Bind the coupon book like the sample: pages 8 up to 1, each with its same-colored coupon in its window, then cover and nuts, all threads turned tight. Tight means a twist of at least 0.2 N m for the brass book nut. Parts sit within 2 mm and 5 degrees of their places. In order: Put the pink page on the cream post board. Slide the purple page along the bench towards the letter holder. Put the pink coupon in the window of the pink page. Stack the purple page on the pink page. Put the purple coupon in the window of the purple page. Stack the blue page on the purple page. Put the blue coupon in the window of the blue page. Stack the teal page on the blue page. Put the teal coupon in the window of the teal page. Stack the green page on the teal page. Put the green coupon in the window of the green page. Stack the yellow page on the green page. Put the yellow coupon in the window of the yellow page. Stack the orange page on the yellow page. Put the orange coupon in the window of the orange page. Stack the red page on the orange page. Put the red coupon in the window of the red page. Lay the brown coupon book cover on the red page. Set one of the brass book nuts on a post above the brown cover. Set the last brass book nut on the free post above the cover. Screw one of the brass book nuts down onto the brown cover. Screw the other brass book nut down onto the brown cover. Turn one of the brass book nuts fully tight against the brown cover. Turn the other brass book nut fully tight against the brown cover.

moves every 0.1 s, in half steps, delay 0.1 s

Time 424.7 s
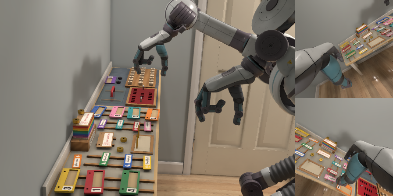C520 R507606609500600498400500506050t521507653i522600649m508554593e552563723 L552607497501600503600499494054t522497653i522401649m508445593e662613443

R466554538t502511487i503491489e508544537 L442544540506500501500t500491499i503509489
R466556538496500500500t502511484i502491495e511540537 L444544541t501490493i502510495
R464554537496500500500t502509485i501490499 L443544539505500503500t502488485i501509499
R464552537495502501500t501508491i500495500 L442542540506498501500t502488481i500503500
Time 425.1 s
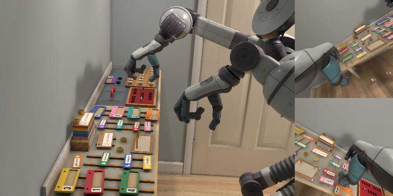C520 R499618617500600494400500506030t524521640i525588635m508554593e554572731 L539617506501600506600499494036t523485650i525413635m508445593e654608442

R466554538495502501500t500509496i500495500 L442544540506498501500t501490486i500503500
R465556540495500501500t500509499 L442544540t500491493i500501500
R466556538495500501500e514536527 L443544539503500502500t500495500
R466554538t500503500 L442542540506500501500i501506497m500500498
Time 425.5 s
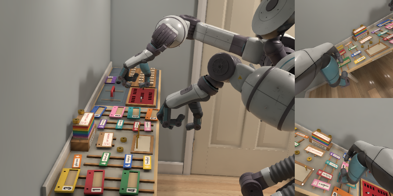C520 R490631627499600490400500507015t524532634i526582636m508554593e558583739 L525628516501599510600499495020t524471634i525416635m508445593e640602442

R467552536496502500500t500502500 L442544540t500504500i500501500m500501500
R464554537t500502500 L442544540503500502500t500501498i500499500m500500501
R464556537496502502500t500500499i500498499m500500499e515532522 L442542540503500502500t500497498m500500501
R466554538496500502500i500499500m500500499e516526521 L442544540i500502499
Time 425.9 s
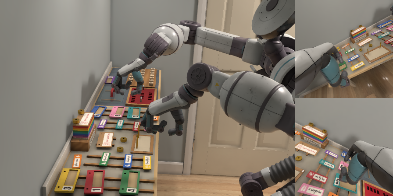C520 R482643634499599488400500508013t524535634i526581635m508554593e560591744 L512638525501599513600499494020t524472633i526417635m508446593e627598443

R466552538497500501500t500501500i500500499m500500501 L444544541t501491498i502509497m500500496
R466556538t500501500i500501500m500500501 L445542540t500499500i500500501m501500500e432492514
R467554536e507522508 L448538534t500499500i499497501m500500501e440498516
R468550535e511524513 L456532528t500501501
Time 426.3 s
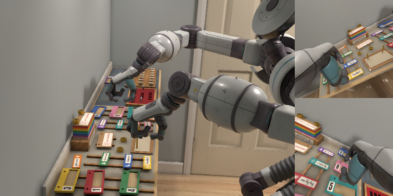C520 R476654642500599487400501508012t524535633i526581635m508554593e562595747 L502646533501599513600499494013t524466632i526421634m509446591e616595445

R474536529e508522509 L468522523
R481534524e504520505 L479516516i500499500
R484524516 L487510511
R488518512 L490508506
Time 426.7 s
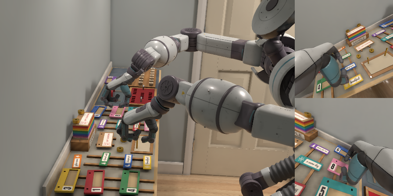C520 R470662648499599487400500508012t524535633i526581635m508554593e564600749 L495651538501599513600500494015t524467633i526417635m508446593e606594448

R492512509
R494508506
hold
hold
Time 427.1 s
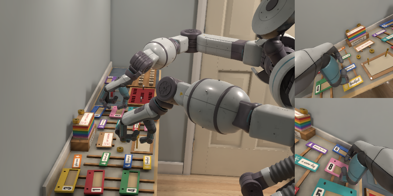C520 R469664649499599487400500508012t524535633i526581635m508554593e564602749 L495652538501599513600500494015t524467633i526417635m508446593e605594449

R500500500 L500500500
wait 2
R502502501
R503506499
R504510498
R504510498
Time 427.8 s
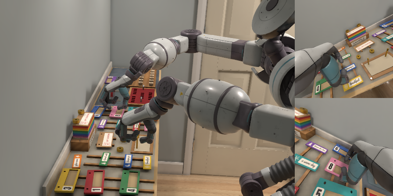C520 R469665649499599487400500508012t524535633i526581635m508554593e564602749 L495652538501599513600500494015t524467633i526417635m508446593e605594449

R503508499
R502506501
R500506500
R500506500
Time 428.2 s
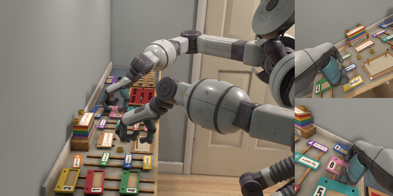C520 R470667649499599487400500508012t524535633i526581635m508554593e564603749 L495652538501599513600500494015t524467633i526417635m508446593e605594449

R500506500
R500508500
R500500500
hold
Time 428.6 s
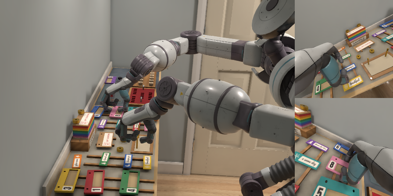C520 R469668649499599486400500508012t524535633i526581634m508554593e564604749 L495651538501599513600500494015t524467633i526417635m508446593e605594449

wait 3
Ri500500501
R497500501
R495498501498500499500
R493500500
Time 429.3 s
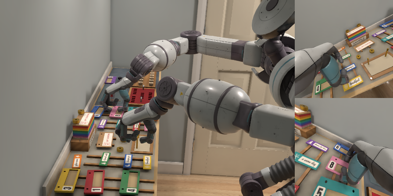C520 R469667649499599486400500508012t524535633i526581636m508554593e564603749 L495652538501599513600500494015t524467633i526417635m508446593e605594449

R496506500
R499508497t500503500i500496500
Rt500505500i500494500
hold
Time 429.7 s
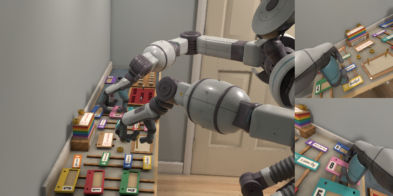C520 R468668649499599486400501508010t524536633i526579636m508554593e564604749 L495652538501599513600500494015t524467633i526417635m508446593e605594449

Ri501494499
Rt500497500i500499499
Rt501500499i501497498m500500498
Rt501503497i501495497m500499496
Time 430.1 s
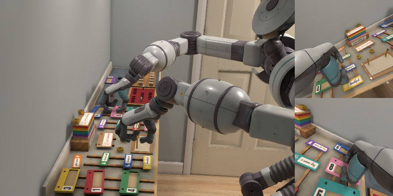C520 R468668649499599486400501508007t524537633i527575635m508554593e564604749 L495652538501599513600500494015t524467633i526417635m508446593e605594449

Rt501506498i501494498
R502492497i501493498m500500496
R504478489t500507498m500500496
R512470468t500508497i501492497m500500496
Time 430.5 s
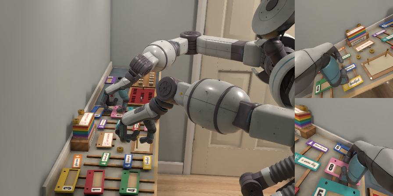C520 R469666648499599486400500508006t524537634i527574635m509554588e564603748 L495652538501599513600500494015t524467633i526417635m508446593e605594449

R525470438m500500496e475482472
R533470415502500501500m500500496e464480458
R536466403e459482451
R538468399500498500500t502509497m500500496e457484443
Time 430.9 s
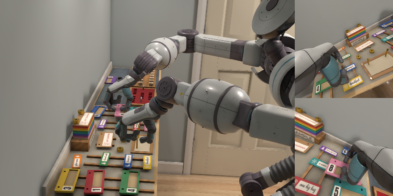C520 R475659631499599486400500509006t523537634i527574636m509554583e557600740 L495652538501599513600500494015t524467633i526417635m508446593e605594449

R539466400e457482438
R538468402500498500500e458482436
R539474400501496498500m500501498e459484432
R540482399e458490425
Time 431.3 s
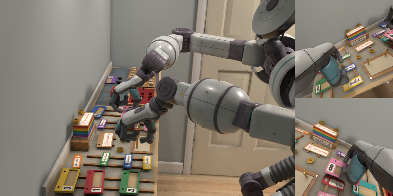C520 R484653610499599486400500506006t524537634i527574636m509554580e548596727 L495652538501599513600500494015t524467633i526417635m508446593e605594449

R540490396e460490421
R540496396e462494418
R540496399500498500500e465496413
R536502410e472500426
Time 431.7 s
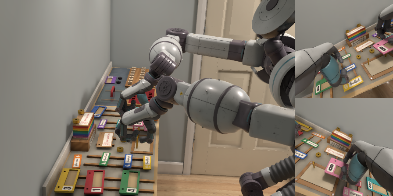C520 R492651590500599486400500506006t524537634i527574636m509555579e541595713 L495652538501599513600500494015t524467633i526417635m508446593e605594449

R529500427e479496437
R520502449
R514504469497500501500
R506506485
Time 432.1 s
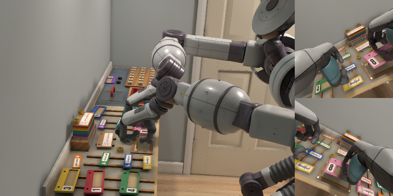C520 R498652576500599486400500505006t524537634i527574636m509555579e536594699 L495652538501599513600500494015t524467633i526417635m508446593e605594449

hold
hold
R500500500
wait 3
R496508502500504500500
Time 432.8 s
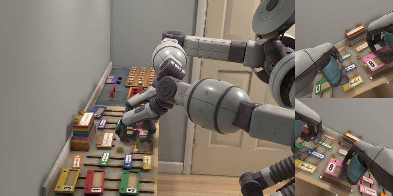C520 R498652574499599485400500505006t524537634i527574636m509555579e536596697 L495652538501599513600500494015t524467633i526417635m508446593e605594449

R494514506498506499500
R496512502498506499500
R499506502
R503502499500500500500
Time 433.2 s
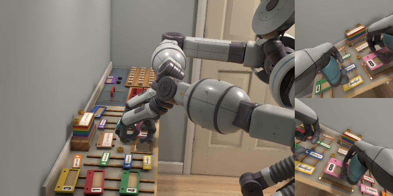C520 R497654575499599484400501509006t524537634i527574636m509555579e536597697 L495652538501599513600500494015t524467633i526417635m508446593e605594449

R503502499
R503502499
R504502500
R502504501
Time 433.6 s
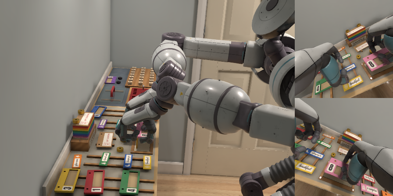C520 R498655575499599484400501509006t524537634i527574636m509555579e536598697 L495652538501599513600500494015t524467633i526417635m508446593e605594449

R497506501
hold
hold
hold
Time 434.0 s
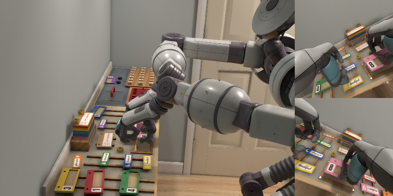C520 R498656575499599484400501509006t524537634i527574636m509555579e536598697 L495652538501599513600500494015t524467633i526417635m508446593e605594449

R500516500
R500536500e499514497
R500548500e499520497
R500548500e500524500
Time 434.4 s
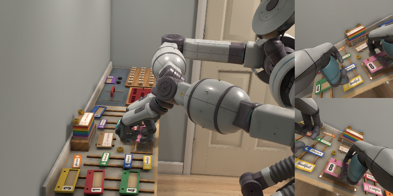C520 R498661575499599485400501509006t524537634i527574636m509555579e536600697 L495652538501599513600500494015t524467633i526417635m508446593e605594449

R502542501
R500528500t500506497i501494497m500501500
R500512500t500502499i500498499
Rt500499500i500501500m500499500
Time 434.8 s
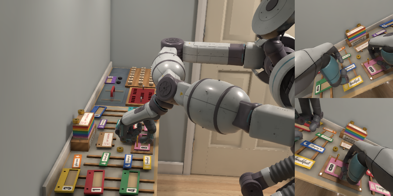C520 R498668575499599484400501509007t524537634i527574636m509555579e536605697 L495652538501599513600500494015t524467633i526417635m508446593e605594449

Rm500499500
R500498500t500498500i500502500
R500480500t500497500i499505500m500500503
R500458500t500502500i500501500m500500507
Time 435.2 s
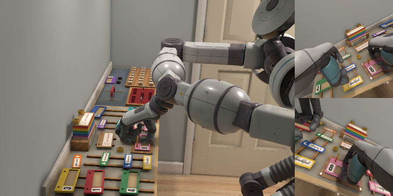C520 R498668575499599484400501509008t524536634i527575636m509555579e536605697 L495652538501599513600500494015t524467633i526417635m508446593e605594449

R500436504t500504500m500498509e501460503
R497428512t500505499m500499509e504452514 L501500503t500501500
R492444537m500500507e510464534 L504500516
R489468563t500502499 L507502536
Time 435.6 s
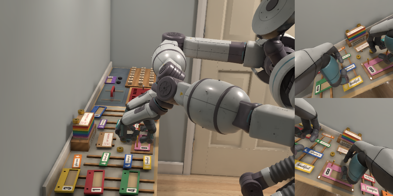C520 R497654577499599484400500509005t524539634i527576636m509553589e536598698 L495652538501599514600500495016t524467633i526417635m508446593e605594449

R487488590m500501503 L509504563
R483496606t500501500e537500596 L514506587
R481500612501500498500e544496600 L517504598500498500500
R483500613501498498500e549498595 L519502599
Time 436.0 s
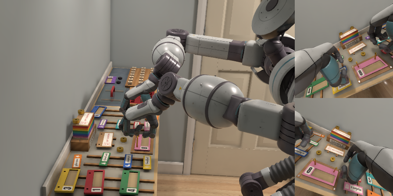C520 R494652597499599484400500509004t524541633i527576636m509554593e542596715 L498653553501599514600500495016t524467633i526416635m508446593e597593452

R483500613e554500594 L519502599500496500500
R481502612499498497500e558502591 L519502599500496500500e422490550
R481500612500498496500e558502583 L518500601500496500500e419488555
R481502612e562504580 L518504601500496500500e415488559
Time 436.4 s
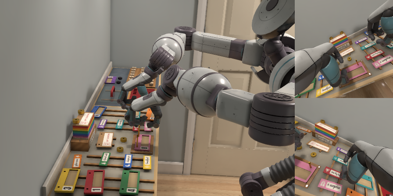C520 R490652624501599485400502507004t524541633i527576636m509554593e557596740 L502653578500599514600500498016t524467633i526416635m508446593e577589464

R481500612499498497500e563502574 L518508601500496500500e417490567
R483500613499498497500e565502570 L518520596e422498570
R483500613500498496500e565502563 L517534591e425506570
R482500610e562502557 L515542582e434514570
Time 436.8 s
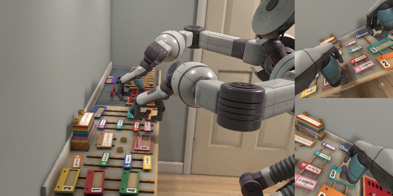C520 R486652649504599485400505506004t524541633i527576636m509554593e571597756 L506657599500599514600500500016t524467633i526416635m508446593e559588479

R481500609499498497500e560502551 L511540564e449516556
R481500612499498497500e561502547 L508532546e463516543
R483498613502498497500e558504543 L506520529
R482498610e552502535 L505514519
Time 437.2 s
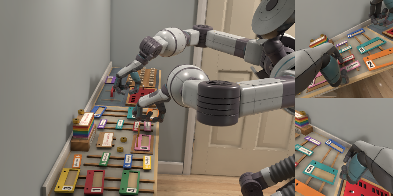C520 R482652670506599485400507504004t524541633i527576636m509554593e581597764 L508664610500599514600500500016t524467633i526416635m508446593e552591487

R482500610499500497500e547504530
R482500610499498497500e547504530
R483502613500498496500e541502524 L500502500
R480498611e537500519
